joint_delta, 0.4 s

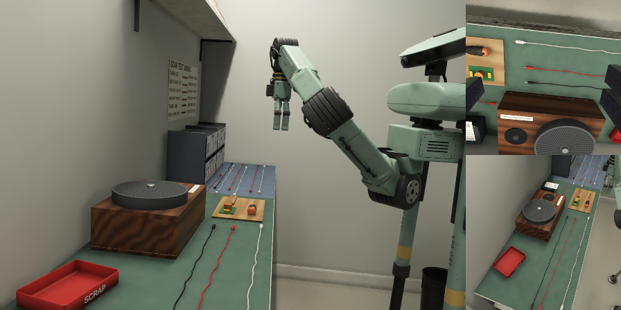R joints -39 122 53 98 49 115 100, 555 -146 364, 0 0 -100, 0 100 0, 120. Torso joints 610. Base. Camera 685 1107 462, 1 -99 -15, -100 -2 7

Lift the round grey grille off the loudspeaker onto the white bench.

R499500499500500500500500 B516477512
